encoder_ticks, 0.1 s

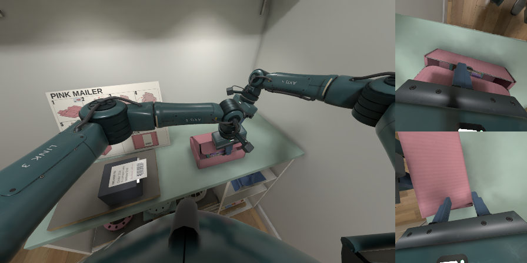R joints 97 36 -109 68 -56 73 -78, 558 -188 117, -8 37 -93, 97 22 0, 49. L joints 86 -6 -96 75 -97 74 95, 437 -150 76, 10 -16 -98, -21 96 -17, 0. Torso joints 361. Base. Camera 110 -5 495, 73 -5 -68, -7 -100 0
3156,2453,805,2817,1406,2881,1155,49,3025,1974,960,2902,940,2894,3131,0,361,0,0,2048

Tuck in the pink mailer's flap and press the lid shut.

3144,2459,802,2827,1399,2866,1155,49,3040,1966,924,2942,876,2882,3192,3,360,0,0,2048
